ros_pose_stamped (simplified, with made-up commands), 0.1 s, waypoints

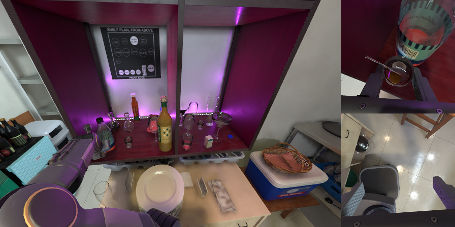R 332 -270 505, 17 0 -99, 0 -100 1, 110. L -46 638 370, 8 64 -77, 99 -13 0, 43. Base. Head 58 30. Camera 18 77 840, 47 73 -50, 84 -54 0
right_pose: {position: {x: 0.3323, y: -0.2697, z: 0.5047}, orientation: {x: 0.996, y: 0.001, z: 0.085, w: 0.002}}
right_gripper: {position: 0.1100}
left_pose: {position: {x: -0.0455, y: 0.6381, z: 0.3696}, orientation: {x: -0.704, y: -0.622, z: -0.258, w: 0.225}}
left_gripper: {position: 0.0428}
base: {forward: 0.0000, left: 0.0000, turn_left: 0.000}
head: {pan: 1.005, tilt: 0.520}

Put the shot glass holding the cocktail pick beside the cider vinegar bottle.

right_pose: {position: {x: 0.3321, y: -0.2706, z: 0.5046}, orientation: {x: 0.997, y: 0.002, z: 0.078, w: 0.001}}
left_pose: {position: {x: -0.0460, y: 0.6380, z: 0.3699}, orientation: {x: -0.705, y: -0.622, z: -0.258, w: 0.225}}
left_gripper: {position: 0.0341}
head: {pan: 0.990, tilt: 0.515}
